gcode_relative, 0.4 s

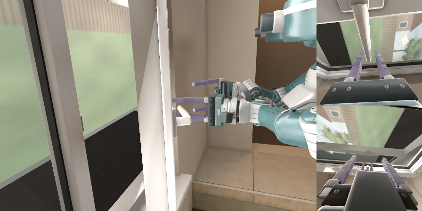R 469 16 819, 75 66 -1, 0 0 -100, 80. L 499 165 820, 100 -2 0, 0 0 100, 35. Camera 304 744 990, 38 -89 -25, -92 -38 -6

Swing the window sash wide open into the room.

T1 G91 G1 X-4.8 Y19.5 Z-0.4 A0.0 B0.0 C0.8 S40.0
T2 G91 G1 X-16.3 Y3.6 Z-0.4 A-0.1 B0.0 C-0.2 S59.5
